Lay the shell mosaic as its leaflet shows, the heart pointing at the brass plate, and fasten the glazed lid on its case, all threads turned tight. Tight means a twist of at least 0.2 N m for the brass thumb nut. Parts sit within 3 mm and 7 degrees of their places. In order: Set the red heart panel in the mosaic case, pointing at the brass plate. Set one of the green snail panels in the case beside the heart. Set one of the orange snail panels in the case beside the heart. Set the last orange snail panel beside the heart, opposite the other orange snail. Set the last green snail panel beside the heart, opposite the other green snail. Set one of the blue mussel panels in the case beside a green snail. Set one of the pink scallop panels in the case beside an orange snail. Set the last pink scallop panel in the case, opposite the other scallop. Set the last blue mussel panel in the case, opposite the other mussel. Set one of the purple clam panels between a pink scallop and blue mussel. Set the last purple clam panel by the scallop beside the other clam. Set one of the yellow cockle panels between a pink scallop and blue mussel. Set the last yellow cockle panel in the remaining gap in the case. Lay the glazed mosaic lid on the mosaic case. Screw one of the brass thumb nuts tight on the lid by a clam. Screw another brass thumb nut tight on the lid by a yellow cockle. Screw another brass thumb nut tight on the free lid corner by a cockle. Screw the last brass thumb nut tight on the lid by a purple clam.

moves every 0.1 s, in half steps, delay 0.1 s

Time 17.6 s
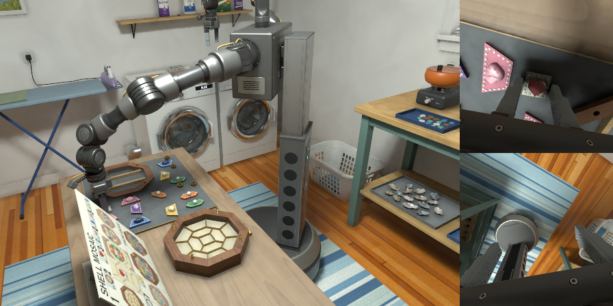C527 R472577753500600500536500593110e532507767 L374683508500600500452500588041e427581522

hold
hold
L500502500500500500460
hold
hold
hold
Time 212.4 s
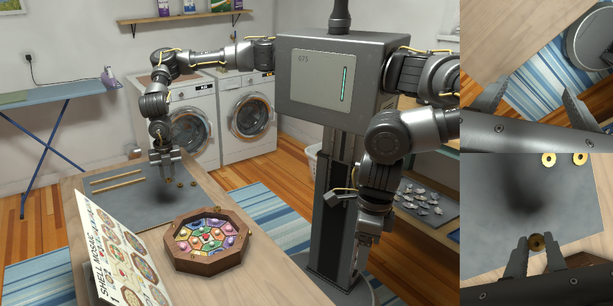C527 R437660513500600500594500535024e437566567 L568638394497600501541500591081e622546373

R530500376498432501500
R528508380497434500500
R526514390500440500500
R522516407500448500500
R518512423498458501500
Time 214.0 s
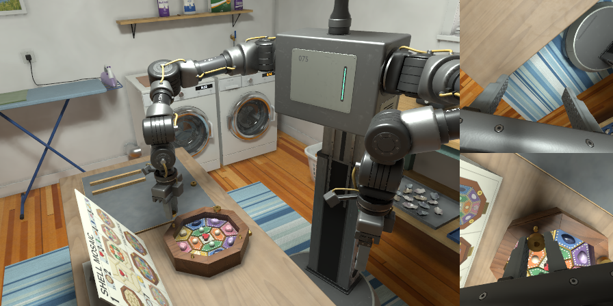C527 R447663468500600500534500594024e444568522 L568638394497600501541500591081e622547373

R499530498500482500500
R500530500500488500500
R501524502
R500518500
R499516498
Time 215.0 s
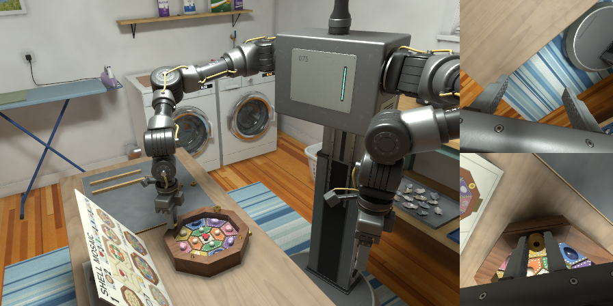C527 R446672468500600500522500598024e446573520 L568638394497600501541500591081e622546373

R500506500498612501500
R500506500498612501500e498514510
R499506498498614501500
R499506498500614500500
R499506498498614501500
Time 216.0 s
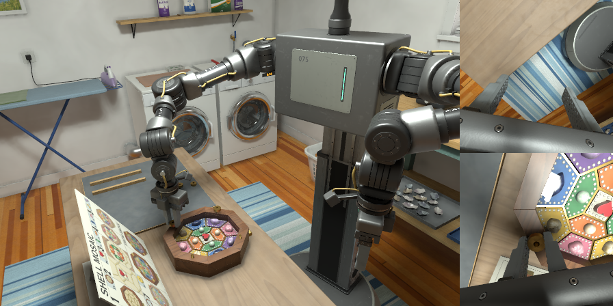C527 R447672468500600500585500447023e446582524 L569638394497600501541500591081e623547373

R497506500498614501500e497490497
R497506500500616500500
R497506500500614500500e499494498
R497504500500614500500
R497506500501614502500e500494497
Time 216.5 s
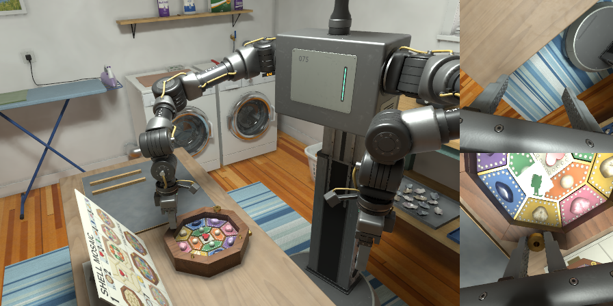C527 R447672468500600500502500400023e446581524 L569638394497600501541500591081e623547373

R497504500501614502500e499488496
R496506501500614500500e499494498
R496506501500614500500e498496501
R497506503500612500500e499498498
R497506503500614500500e497492500
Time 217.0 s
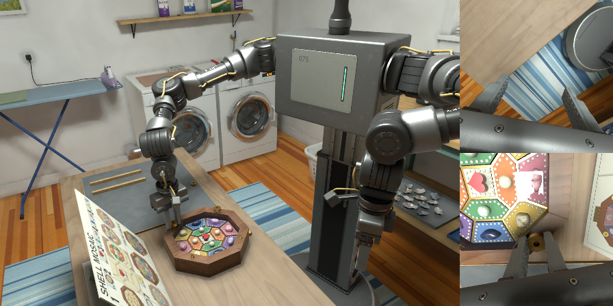C527 R447672468500600500422500437023e446581524 L569638394497600501541500591081e623546373

R498506501500612500500
R498506501500612500500e499496498
R498506501500614500500
R498506501500614500500e500504503
R498504501500612500500
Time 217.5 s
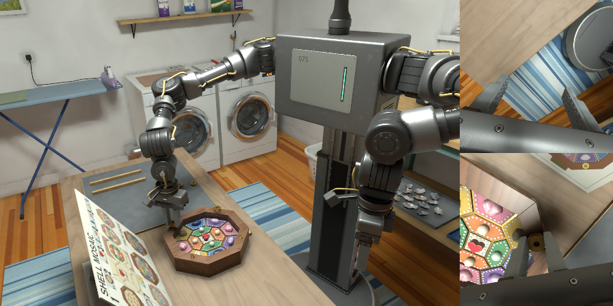C527 R446672468500600500409500541023e446581524 L569638394497600501541500591081e623547373

R498506501500606500515
R498506501500570500500
R498506501500522500500
R500504500500462500500
R500502500500414500500
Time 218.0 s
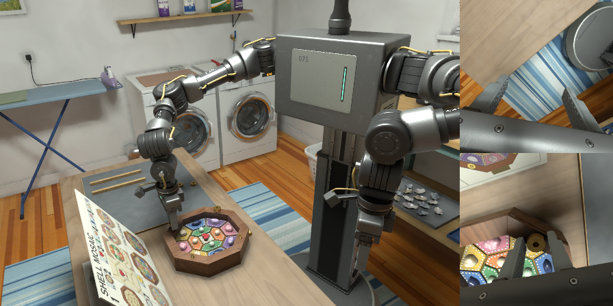C527 R446673468500600500457500590038e447585525 L568638394497600501541500591081e622547373

R502500499500390500500e495470494
R501502502500388500500
R500500500500384500500
R500502500500386500500
R500502500500386500500e496466490
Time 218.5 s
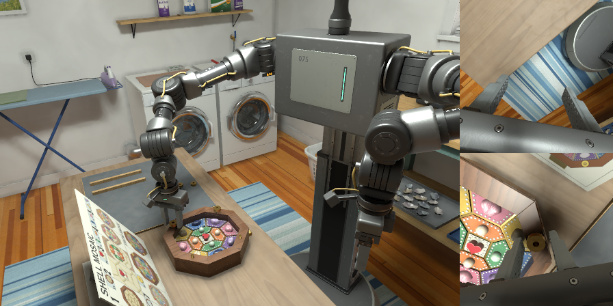C527 R446673468500600500403500523038e446580523 L568638394497600501541500591081e622547373

R500502500500386500500
R500500500500386500500
R500500500500386500500
R500502500500386500500
R500502500500386500500
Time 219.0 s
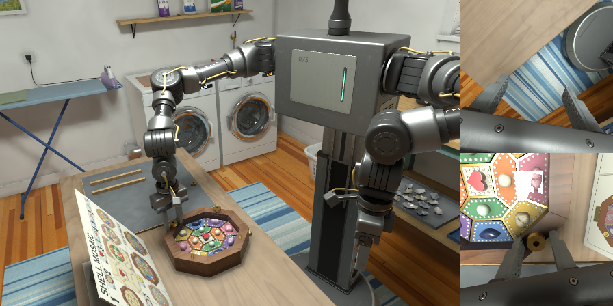C527 R446673468500600500430500429038e445574521 L568638394497600501541500591081e623547373

R500502500500384500500e502466485
R500502500500386500500
R500502500500386500500
R500502500500388500500
R500500500500388500500e502482496
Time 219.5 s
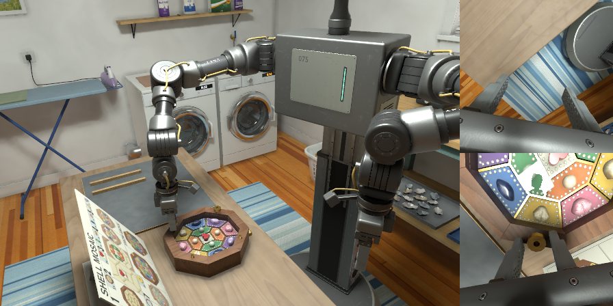C527 R446673468500600500515500401038e446567517 L568638394497600501541500591081e623547373

R501502502500386500500e498494504
R500502500500386500500e498496504
R500502500500386500500e499494498
R502502499500386500500e500492500
R500502500500386500500e499494498
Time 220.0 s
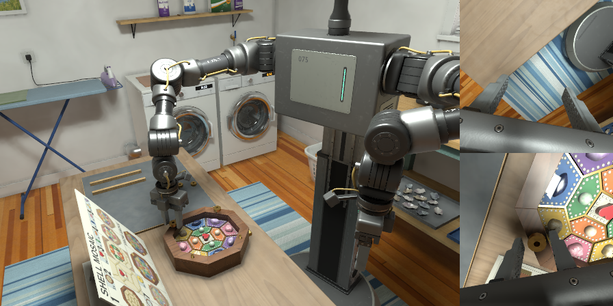C527 R446673468500600500595500470038e447566516 L568638394497600501541500591081e623547373

R500502500500386500500e498496504
R500502500500386500500e498496507
R500502500500386500500e498494501
R500502500502386499462e502492499
R500500500502386499500
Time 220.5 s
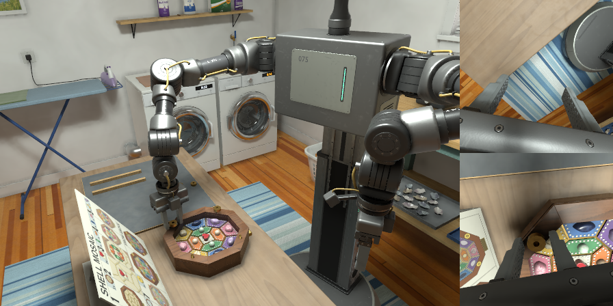C527 R446673468500600500575500566038e447566517 L568638394497600501541500591081e623547373

R500502500500392500500
R500502500500430500500
hold
R500502500500496500500
hold
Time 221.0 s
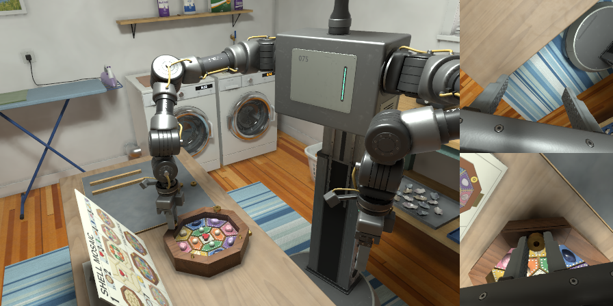C527 R446673468500600500514500599023e448563514 L568638394497600501541500591081e622547373

hold
hold
R500502500500544500500
R500502500500588500500
R500502500500610500500
R500502500500612500500
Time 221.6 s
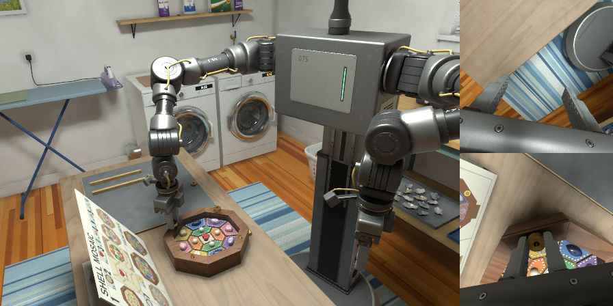C527 R446673468500600500542500591023e447565516 L568638394497600501541500591081e622547373

R500502500498610501500
R500502500498610501500
R500502500500612500500
R500502500500612500500
R500502500498612501500
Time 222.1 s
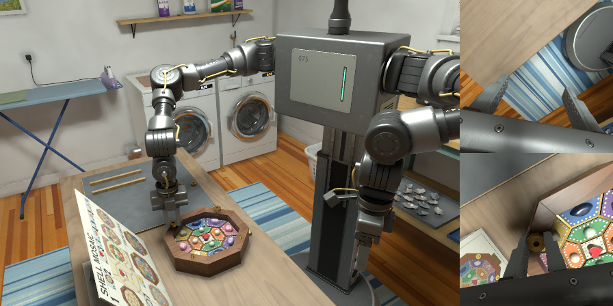C527 R446673468500600500599500515023e446572520 L568638393497600501541500591081e622546373

R500502500498610501500
R500502500500610500500
R500502500500612500500
R500502500501610502500
R500502500501610502500
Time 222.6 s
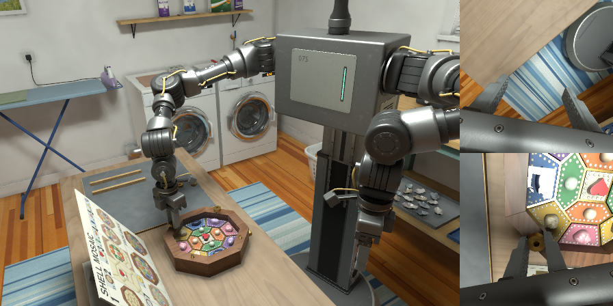C527 R446673468500600500573500432023e446579523 L568638393497600501541500591081e622547373

R500502500500612500500e500508503
R500502500500612500500e499496498
R500502500501612502500e500496497
R500502500500610500500e499494498
R500502500500610500500
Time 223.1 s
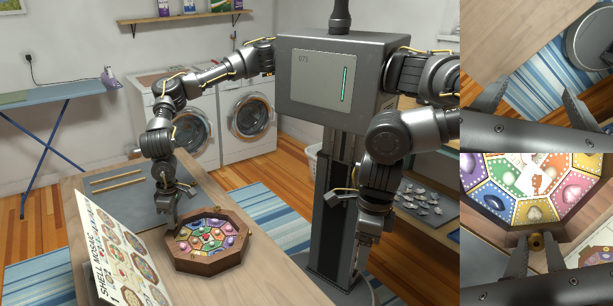C527 R446673468500600500473500404023e446581524 L568638394497600501541500591081e622547373

R500502500500610500500e499494498
R500502500500612500500
R500502500500612500500e497490500
R500502500500610500500
R500502500500610500500e499494498
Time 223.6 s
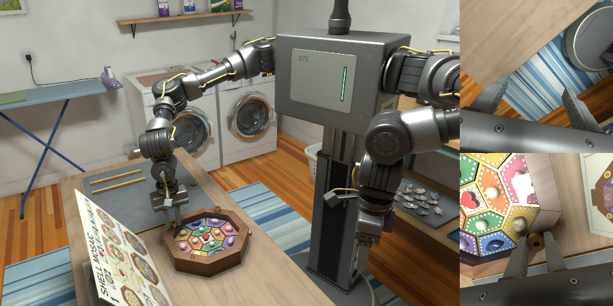C527 R446673468500600500408500460023e446582524 L568638394497600501541500591081e622547373

R500502500500612500500e498496501
R500502500500610500500e497488500
R500502500500610500500
R500502500500604500515
R500502500500570500500
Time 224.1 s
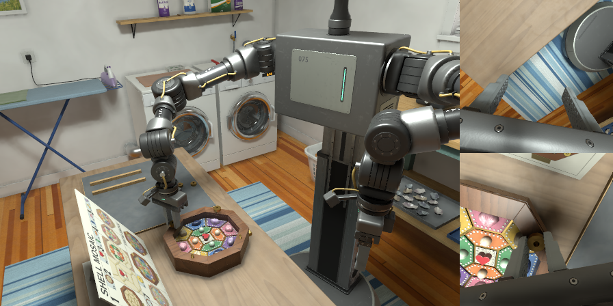C527 R446673468500600500416500554023e446582524 L568638394497600501541500591081e623547373

R500502500500524500500
R500502500500464500500e497482497
R500502500500414500500
R500502500500390500500
R501504502500386500500
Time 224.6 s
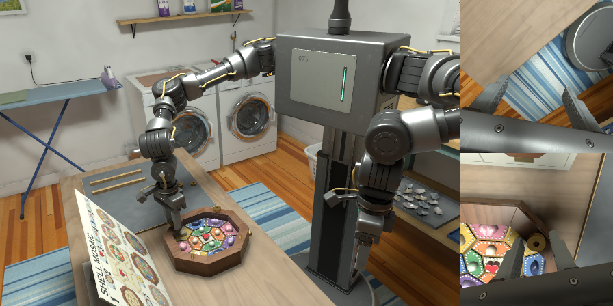C527 R446673468500600500423500563038e446581524 L568638394497600501541500591081e622546373

R500502500500384500500e496470490
R500502500500384500500
R500500500500386500500
R501502502500386500500
R500502500500386500500e499468487
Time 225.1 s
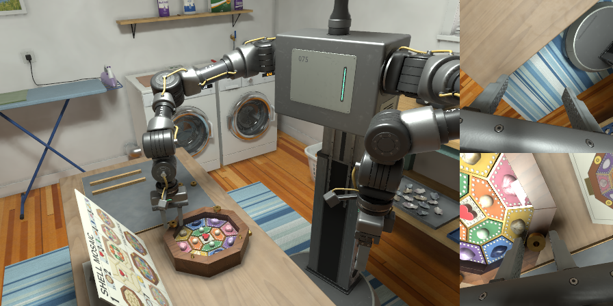C527 R446673468500600500405500467038e446576522 L568638394497600501541500591081e623547373

R500502500500386500500
R499500498500386500500
R500500500500386500500
R500502500500386500500e504468486
R498502501500386500500
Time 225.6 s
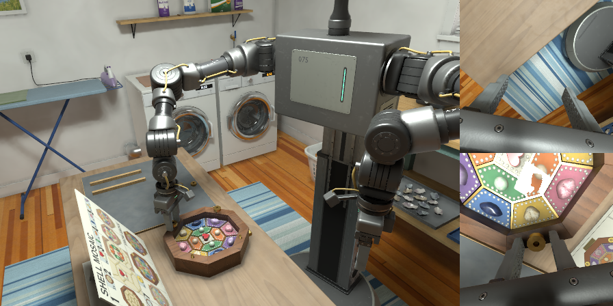C527 R446673468500600500478500402038e446570519 L568638394497600501541500591081e623547373

R500502500500386500500e502480490
R500502500500386500500e499494498
R501502502500384500500
R500502503500386500500e497496500
R500502500500386500500e498496504
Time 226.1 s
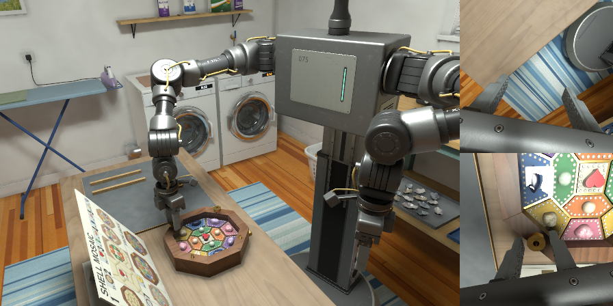C527 R446673468500600500565500424038e447566516 L568638393497600501541500591081e623547373

R500502500500386500500e498496504
R500502500500384500500e498494501
R500502500500386500500e498494501
R500502500500386500500e498494501
R500502500500386500500e499494498
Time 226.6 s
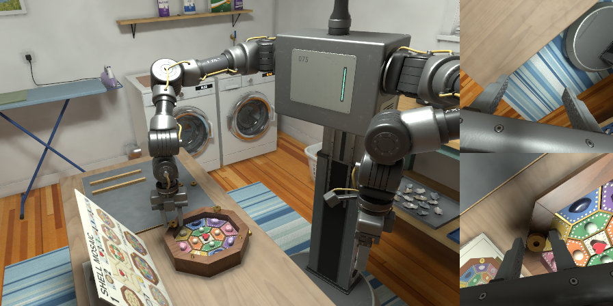C527 R446673468500600500597500525038e447566517 L568638394497600501541500591081e623547373

R500502500502384499500e502492499
R500502500502386499462
R500502500500386500500
R500502500500394500500
R500502500500432500500
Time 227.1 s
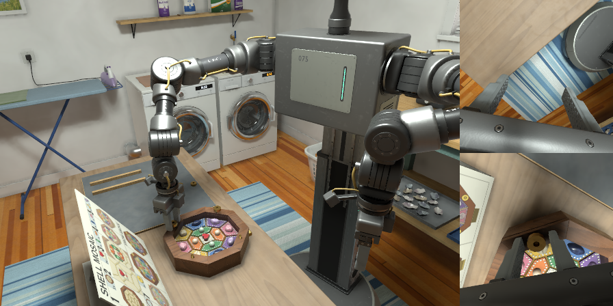C527 R446673468500600500538500592038e447564515 L568638394497600501541500591081e622547373

R500500500500472500500
hold
hold
hold
hold
hold
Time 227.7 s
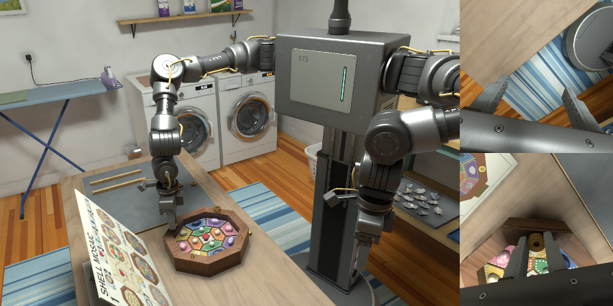C527 R446673468500600500498500600023e448562513 L568638394497600501541500591081e622547373

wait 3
R502500499500546500500
R502500499500590500500
R502500499500614500500
R502500499500614500500
R502500499500614500500
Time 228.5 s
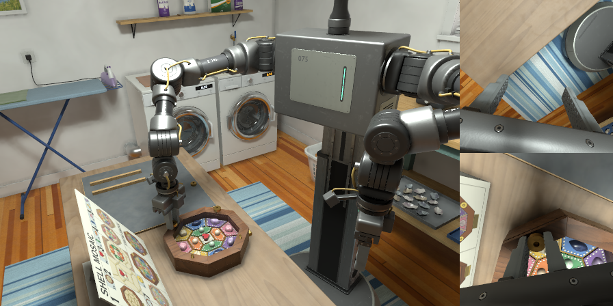C527 R446673468500600500556500583023e447565516 L568638394497600501541500591081e622547373

R502500499500614500500
R502500499498614501500
R500500500498612501500e495512515
R500500500500612500500
R500500500500614500500
